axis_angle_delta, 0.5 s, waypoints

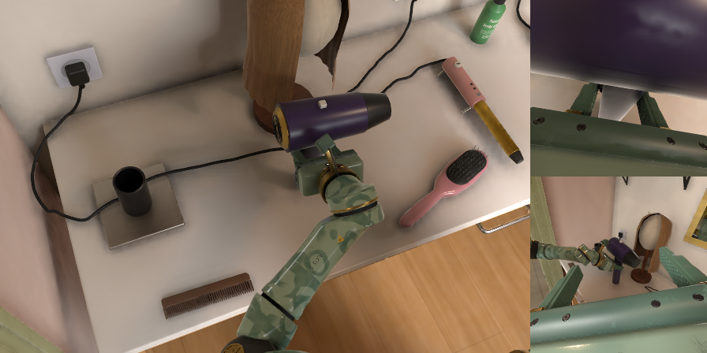R 401 -1 1235, 35 94 -7, 89 -31 33, 110. L 554 347 979, 85 20 -49, 23 -97 0, 51. Camera 21 506 1829, 48 -7 -87, -6 -100 5

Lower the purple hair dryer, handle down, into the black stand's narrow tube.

right position: -0.1 0.0 0.0; rotation: 0.42 -0.90 0.12 0.1
left position: -0.2 2.1 9.9; rotation: 0.32 -0.54 0.78 0.9; gripper: 1.1
